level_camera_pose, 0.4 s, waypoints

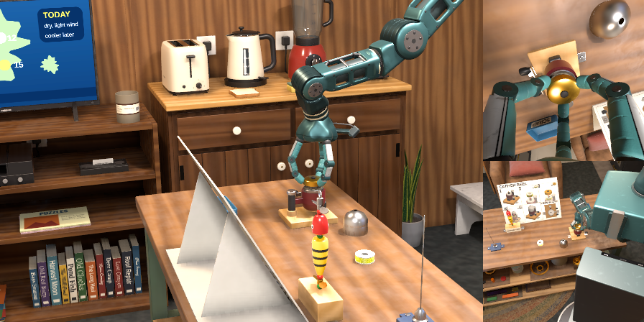R 159 593 1806, -9 98 -17, -47 -19 -86, 42, tips 0 -30 152, 25 14 152, -26 15 152. Base. Camera 697, -1 29 96, 100 3 0
R540648702491598483453481414042t500500500i500500500m500500500 B500500500

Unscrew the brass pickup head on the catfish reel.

R539648702508598483542481411027t500516494i480489491m519491491
